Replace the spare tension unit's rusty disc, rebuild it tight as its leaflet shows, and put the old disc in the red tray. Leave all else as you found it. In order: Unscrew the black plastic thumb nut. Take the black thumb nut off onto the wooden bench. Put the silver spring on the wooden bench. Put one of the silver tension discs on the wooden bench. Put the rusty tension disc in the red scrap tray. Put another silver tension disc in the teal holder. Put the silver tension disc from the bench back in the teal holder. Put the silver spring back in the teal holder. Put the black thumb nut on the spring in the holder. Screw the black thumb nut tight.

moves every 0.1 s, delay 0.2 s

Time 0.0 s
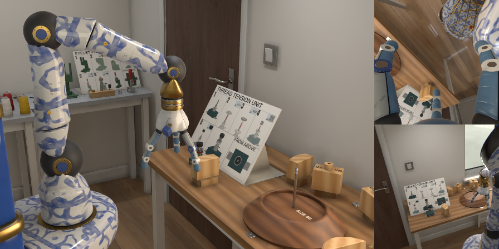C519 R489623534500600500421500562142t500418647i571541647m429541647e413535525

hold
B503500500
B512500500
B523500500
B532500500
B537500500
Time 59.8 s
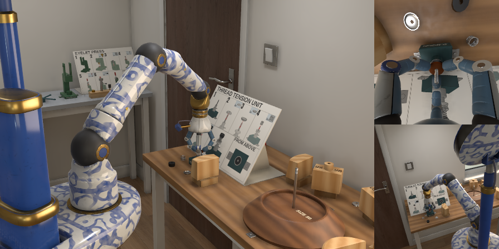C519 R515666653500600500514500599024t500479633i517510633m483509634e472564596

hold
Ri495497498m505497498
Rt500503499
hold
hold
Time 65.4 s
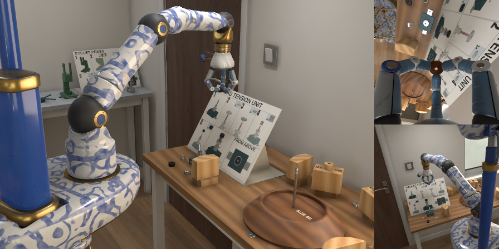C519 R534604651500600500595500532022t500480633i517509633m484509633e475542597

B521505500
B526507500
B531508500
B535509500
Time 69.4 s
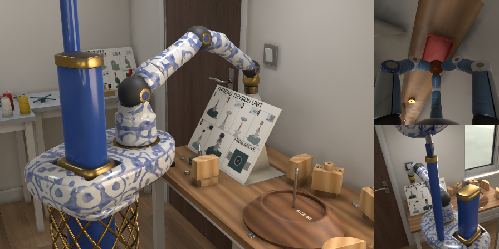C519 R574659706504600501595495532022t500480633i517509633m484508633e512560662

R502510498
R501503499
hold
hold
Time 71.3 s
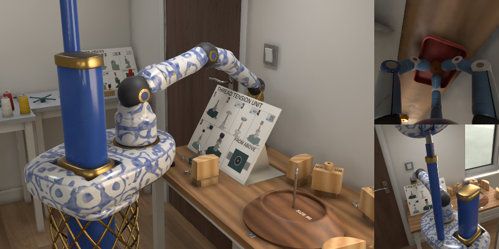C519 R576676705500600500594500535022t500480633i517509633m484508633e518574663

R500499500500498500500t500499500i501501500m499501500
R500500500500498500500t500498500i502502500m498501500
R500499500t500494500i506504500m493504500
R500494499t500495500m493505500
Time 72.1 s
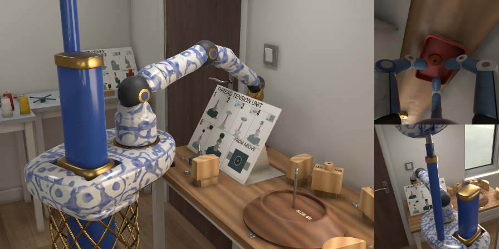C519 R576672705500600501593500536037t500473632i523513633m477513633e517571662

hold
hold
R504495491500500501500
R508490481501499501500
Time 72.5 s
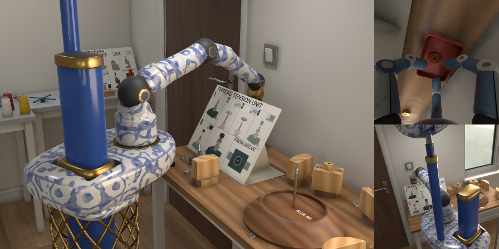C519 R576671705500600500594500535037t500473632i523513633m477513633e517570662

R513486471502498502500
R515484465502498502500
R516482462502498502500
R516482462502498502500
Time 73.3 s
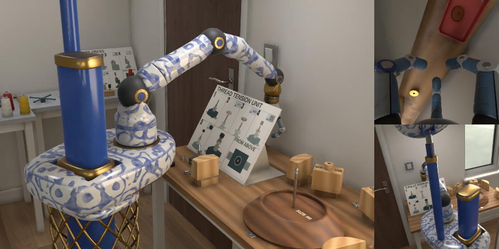C519 R586659678495600506592502540037t500473632i523513633m477513633e523559646

R517482461502498502500
R517483462502498502500
R518482463502498502500
R518482462502498503500
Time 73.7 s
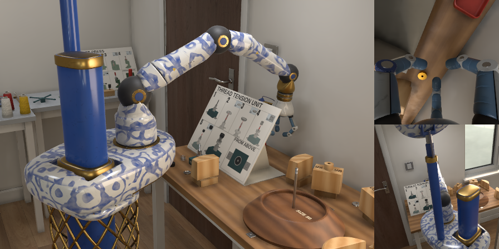C519 R593651662492599509590503543037t500473632i523513633m477513633e527555635

R518482462502498503500
R518482462502498502500
R517483464502498502500
R516484466502498502500
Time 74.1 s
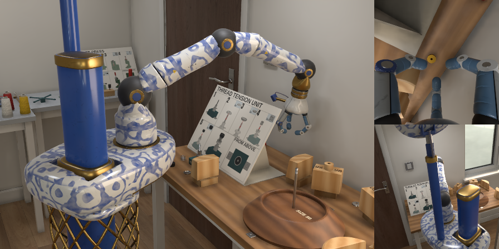C519 R600643645488599512589505546037t500473632i523513633m477513633e531557625

R513487473502498501500
R509491481
R504495491
R502498497500500500500
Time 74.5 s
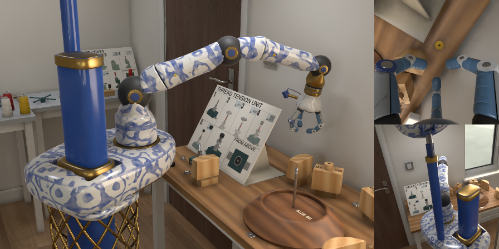C519 R606636632486598515587505549037t500473632i523513633m477513633e534562617

R500500500
hold
hold
hold
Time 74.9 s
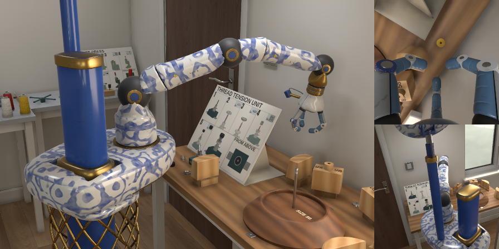C519 R607636630486598515587505549037t500473632i523513633m477513633e535563615

B497496500
B492489500
B487482500
B482476500
B478472500
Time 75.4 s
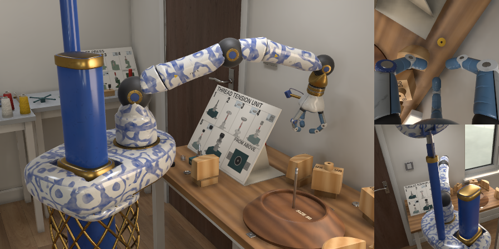C519 R607636628486598515587505549037t500473632i523513633m477513633e536563613

B476469500
B475467500
B476468500
B478471500
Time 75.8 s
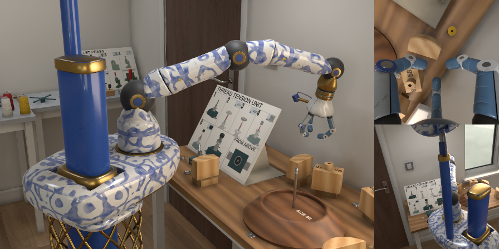C519 R611636614486598515587505549037t500473632i523513633m477513633e539563599

B481476500
B486482500
B492490500
B497495500
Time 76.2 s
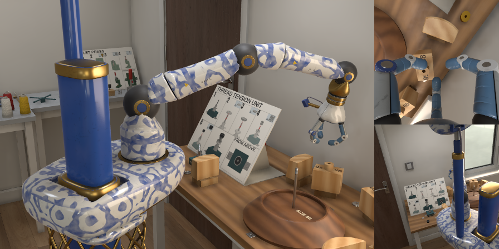C519 R615636597486598515587505549037t500473632i523513633m477513633e544563582

B499491500
B498482500
B496472500
B496465500
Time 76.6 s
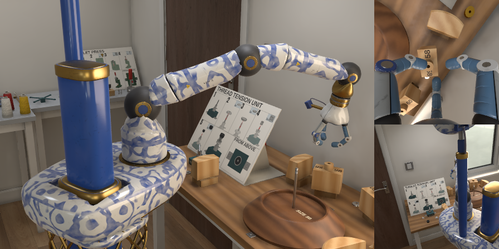C519 R617636595486598515587505549037t500473632i523513633m477513633e545563580

B496461500
B495459500
B495460500
B496464500
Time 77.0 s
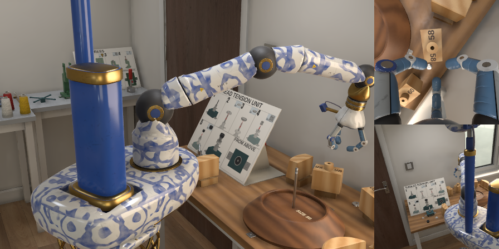C519 R629636583486598515587505549037t500473632i523513633m477513633e559563566

B497471500
B497480500
B498491500
R499499501500500500500
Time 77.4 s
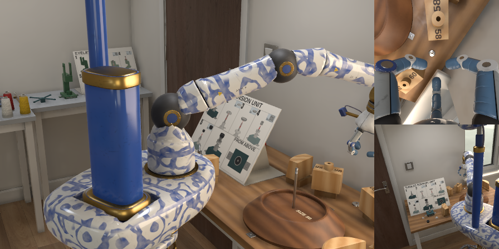C519 R638636574486598515587505549037t500473632i523513633m477513633e567563559

hold
hold
hold
hold
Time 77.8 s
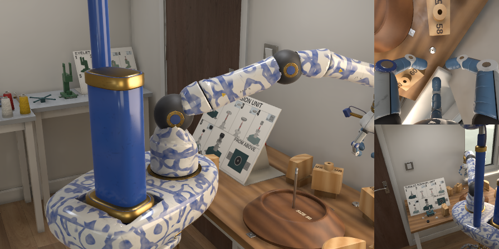C519 R640636572486598515587505549037t500473632i523513633m477513633e568563557

hold
hold
R499501499498508500500
R497502499496517501500
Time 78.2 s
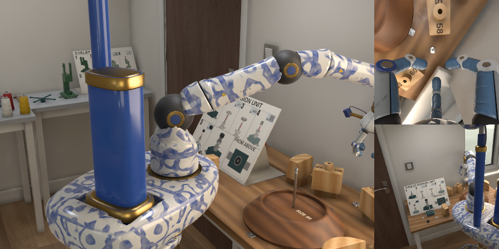C519 R640636572486598516587505549037t500473632i523513633m477513633e568563557

R496502498495526501500
R496503497494532502500
R495504497494535502500
R496506498494536501500
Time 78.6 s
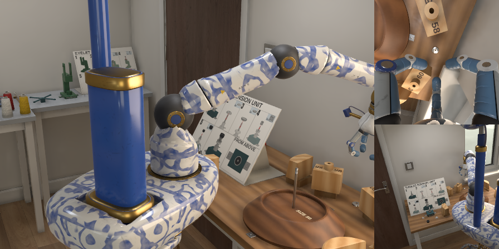C519 R639637571489598513597508521037t500473632i523513633m477513633e567560558

R496506498494536500500
R496506498495536501500
R497506498495537501500
R498507498496537500500
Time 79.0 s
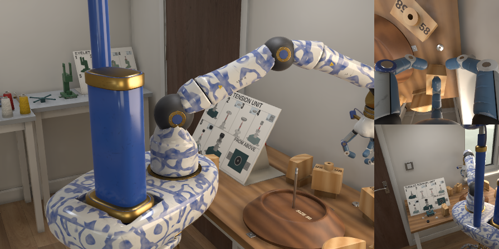C519 R637640570493599510594510467037t500473632i523513633m477513633e564555562

R498508499496536499500
R498509499496536500500
R499510500497536500500
R500512500497536499500
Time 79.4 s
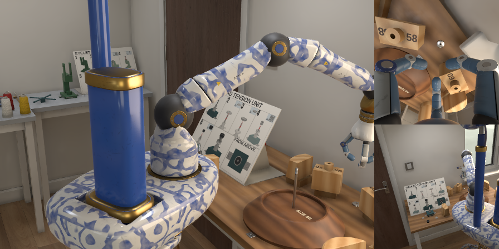C519 R636643570497600507563507423037t500473632i523513633m477513633e562553566

R500513500497535498500
R500516501498534499500
R502523501499531499500
R503529501499525499500
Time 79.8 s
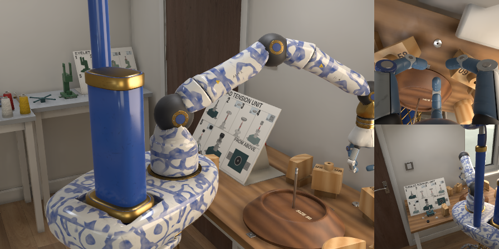C519 R636649570501600503515503401037t500473632i523513633m477513633e561554572

R502528501499515499500
R501523501500506499500
R501512500500501499500
hold
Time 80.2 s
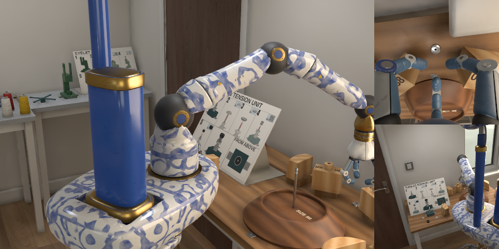C519 R637661570502600502483502401037t500473632i523513633m477513633e563562576

R500500500
hold
R500501500
R501505502500501500500
R502509504500501501500
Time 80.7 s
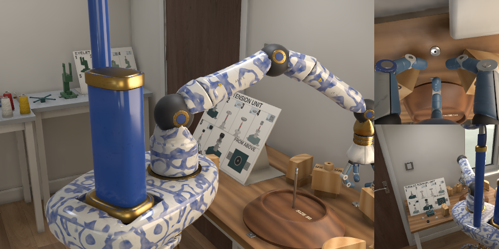C519 R638662570503600501483502401037t500473632i523513633m477513633e564562576

R502512503500501501500
R501513501
R500514500
R500513500
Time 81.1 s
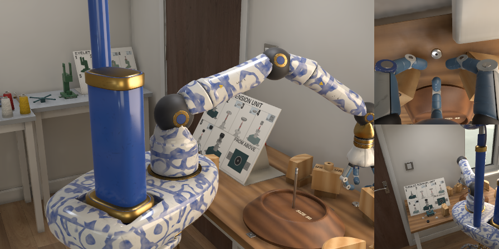C519 R638666571502600501482502402037t500473632i523513633m477513633e565565576

R500513500
R500514500
R500513500
R500511500
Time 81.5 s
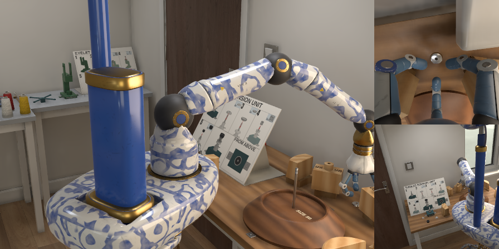C519 R638672571502600501482502402037t500473632i523513633m477513633e566569576

R500507500
hold
hold
hold
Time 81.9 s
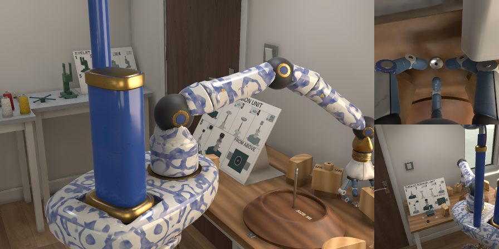C519 R638676571502600501482502402037t500473632i523513633m477513633e567572576

R500501501
R500503501499500501500
R500505500
R500506500
R500505500
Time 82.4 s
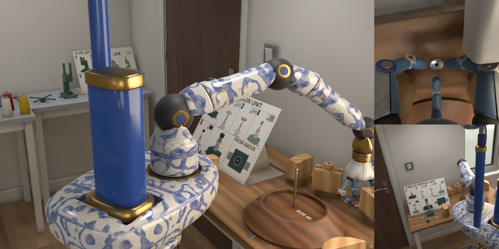C519 R638677572502600501482501402037t500473632i523513633m477513633e567573576

R500505500
R500505500
R500504500
R500503500
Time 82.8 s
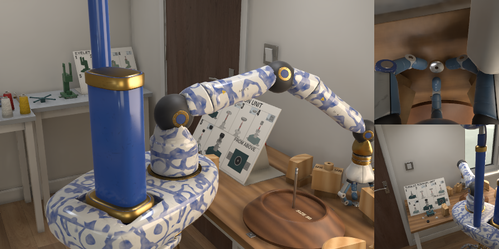C519 R638680572501600501482501402037t500473632i523513633m477513633e568575576

R500500500i500501500
R500499500
hold
hold
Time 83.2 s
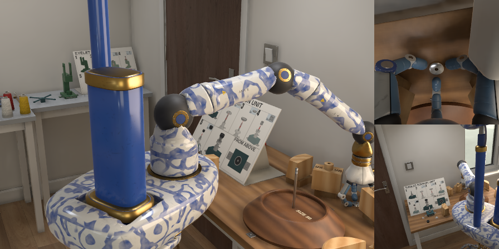C519 R638680572501600501482501402037t500473632i523513633m477513632e568576576

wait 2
Rt500505500i496497500m504498500
hold
Rt500504500i496497500m504498500
Rt500503500i495497500m504498500
Rt500503500m504498500
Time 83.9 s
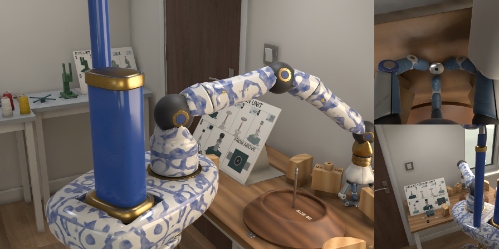C519 R639680572501600501482501402031t500477632i520512633m479512633e568575576

Rt500503500i495497500m504497500
Rt500499500i499500500m504497500
R500501500t500501499i497498498m503498498
Rt500503497i495497496m505498496
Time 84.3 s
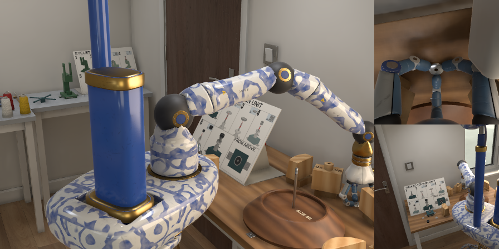C519 R639680572501600501482501402023t500480633i516509633m483510633e568575576

Rt500503498
hold
hold
R500496500
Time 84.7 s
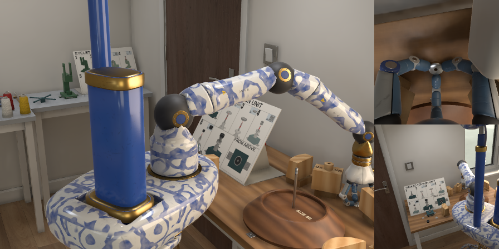C519 R639680572501600501482501402023t500479632i516509633m483509632e568575576

R499492500
R499486500
R500482499
R500479499
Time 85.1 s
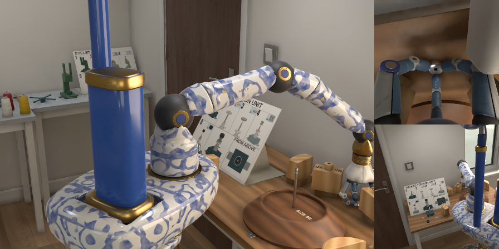C519 R638679572501600501482501402022t500479632i516509632m483509632e568574576

R500478500
R499477500
R499476499500500499500
R499474499
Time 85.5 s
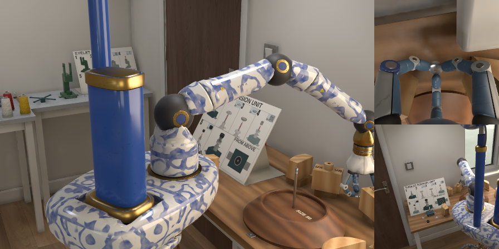C519 R638670571501600501482501402022t500479632i516509632m483509632e566569577

R498472500
R496472502500497501500
R493473504500492500500
R489478508500487500500
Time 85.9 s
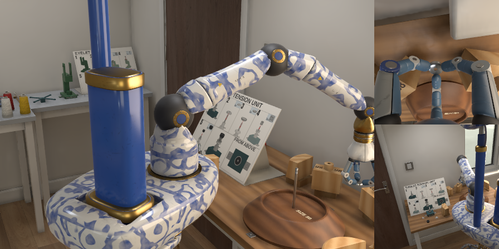C519 R637658571503600501482501402022t500479632i516509632m483509632e562559577

R487481511500483501500
R487484513499482501500
R486487513499481501500i497496497m504498498
R486487515499481501500
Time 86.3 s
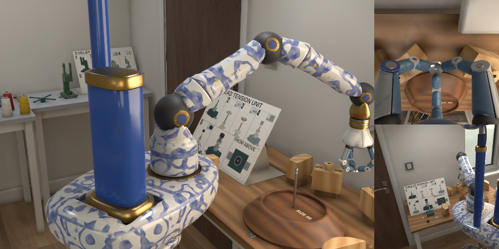C519 R634649574503600501500501400022t500479632i516509632m484509632e558552577

R487488515499481501500
R487491516500481501500
R488493516500481501500
R491495513499484501500
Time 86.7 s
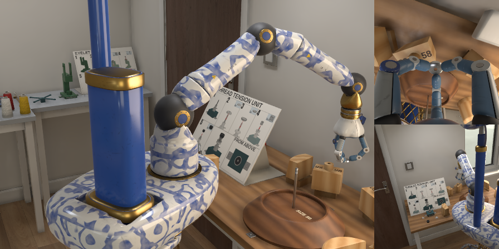C519 R628643581502600500528500404022t500479632i516508632m484509632e553546579

R493497511499488501500
R496498506500493501500
hold
hold
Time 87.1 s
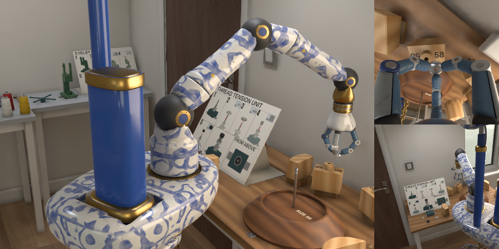C519 R623641587500600500551499414022t500479632i516508632m484509632e550543580

hold
hold
B497503500
Ri496498498 B492509500
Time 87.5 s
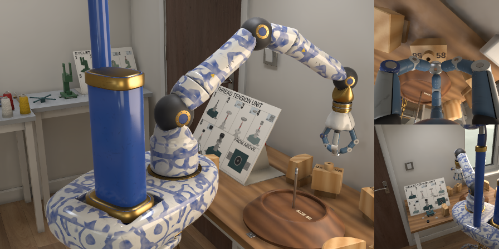C519 R623641587500600500552500414022t500479632i516508632m484509632e550543580

B487515500
B482521500
B478526500
B474531500
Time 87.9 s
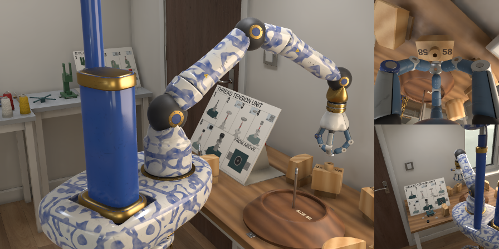C519 R617641587500600500552500414022t500479632i516508632m484509632e546543579

B471534500
B469537499
B468537499
B468537500
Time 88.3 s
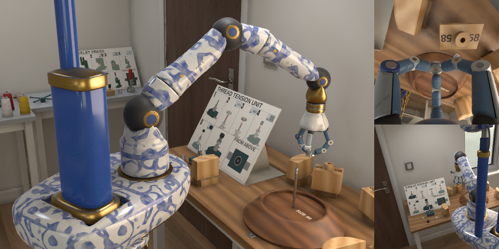C519 R597641585500600500552500414022t500479632i516508632m484509632e524543578

B470535500
B472534500
B475530500
B478525500
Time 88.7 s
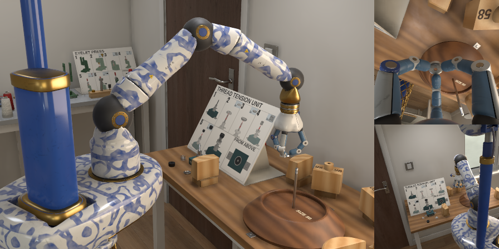C519 R579641584500600500552500414022t500479632i516508632m484509632e508543577

B482520500
B488514500
B494508500
hold
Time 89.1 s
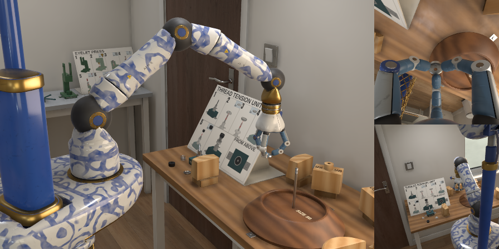C519 R565641584500600500552500414022t500479632i516508632m484509632e492543577

hold
hold
hold
R495500506500494500500
R491501512500487500500
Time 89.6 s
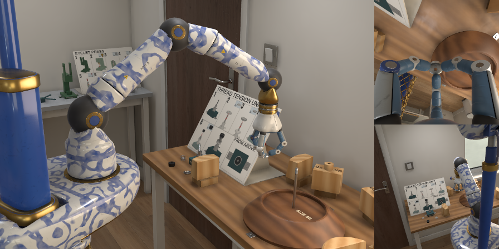C519 R564641584500600500552500414022t500479632i516508632m484509632e491543577

R485502519500480500500
R482503523500475500500
R480503526500473500500
R480503527500472500500
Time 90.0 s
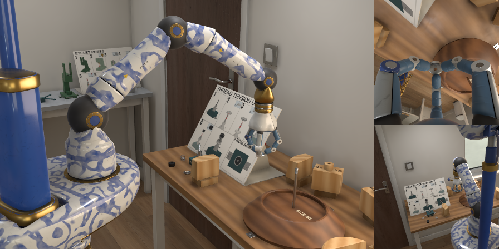C519 R561642589500600500566500425022t500479632i516508632m484509632e489542578

R479504527500472501500
R479504527500472501500
R480504527500472500500
R479504527500472500500
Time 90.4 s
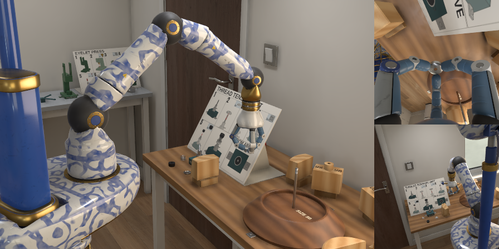C519 R552643601500600500591500458022t500479632i516508632m484509632e485539580

R479504527500472500500
R479504527500472501500t500504498i497498499m503497498
R480504527501472501500
R480505528501472500500
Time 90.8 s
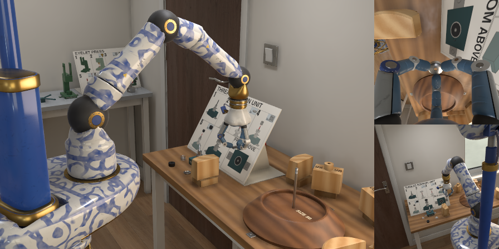C519 R543645612500600500600500499022t500479632i516508632m484509632e482538583

R479505527500472500500
R479505527500472500500
R480505527501472500500
R480505527501472500500
